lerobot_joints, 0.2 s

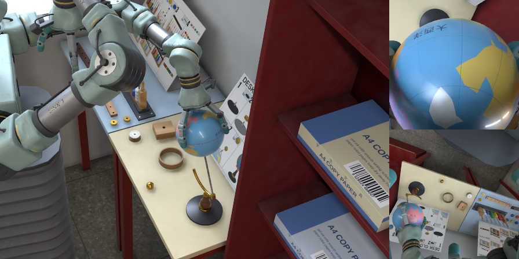R joints 128 9 -65 105 -92 132 152, 253 6 611, 0 0 -100, 0 100 0, 142, tips 0 -82 147, 71 41 147, -71 41 147. L joints 95 13 -95 76 -103 75 16, 595 -53 316, 14 -37 -92, 88 -37 28, 135, tips 0 75 148, 65 -37 147, -66 -38 147. Torso joints 497. Base. Camera 164 -1197 1533, 24 67 -70, 96 -28 7
{"right_j1.pos": 128.3, "right_j2.pos": 9.2, "right_j3.pos": -65.1, "right_j4.pos": 104.8, "right_j5.pos": -92.2, "right_j6.pos": 131.9, "right_j7.pos": 152.4, "right_grip.pos": 100, "right_thumb_x.pos": 0.0, "right_thumb_y.pos": -81.8, "right_thumb_z.pos": 146.7, "right_index_x.pos": 70.7, "right_index_y.pos": 40.8, "right_index_z.pos": 146.7, "right_middle_x.pos": -70.7, "right_middle_y.pos": 40.8, "right_middle_z.pos": 146.7, "left_j1.pos": 94.6, "left_j2.pos": 12.6, "left_j3.pos": -95.5, "left_j4.pos": 75.7, "left_j5.pos": -102.9, "left_j6.pos": 74.9, "left_j7.pos": 15.9, "left_grip.pos": 95, "left_thumb_x.pos": 0.0, "left_thumb_y.pos": 75.0, "left_thumb_z.pos": 147.5, "left_index_x.pos": 65.5, "left_index_y.pos": -36.9, "left_index_z.pos": 147.4, "left_middle_x.pos": -66.4, "left_middle_y.pos": -37.7, "left_middle_z.pos": 146.8, "t1.pos": 497.2, "forward.pos": 0.0, "left.pos": 0.0, "turn_left.pos": 0.0}

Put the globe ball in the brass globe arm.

{"right_j1.pos": 128.3, "right_j2.pos": 9.3, "right_j3.pos": -65.1, "right_j4.pos": 104.8, "right_j5.pos": -92.2, "right_j6.pos": 131.9, "right_j7.pos": 152.4, "right_grip.pos": 100, "right_thumb_x.pos": 0.0, "right_thumb_y.pos": -81.8, "right_thumb_z.pos": 146.7, "right_index_x.pos": 70.7, "right_index_y.pos": 40.8, "right_index_z.pos": 146.8, "right_middle_x.pos": -70.7, "right_middle_y.pos": 40.8, "right_middle_z.pos": 146.8, "left_j1.pos": 93.4, "left_j2.pos": 11.6, "left_j3.pos": -95.7, "left_j4.pos": 74.5, "left_j5.pos": -103.4, "left_j6.pos": 73.9, "left_j7.pos": 16.1, "left_grip.pos": 85, "left_thumb_x.pos": 0.0, "left_thumb_y.pos": 61.5, "left_thumb_z.pos": 149.7, "left_index_x.pos": 46.6, "left_index_y.pos": -26.1, "left_index_z.pos": 151.3, "left_middle_x.pos": -47.6, "left_middle_y.pos": -26.7, "left_middle_z.pos": 150.8, "t1.pos": 497.2, "forward.pos": 0.1, "left.pos": 0.0, "turn_left.pos": 0.0}
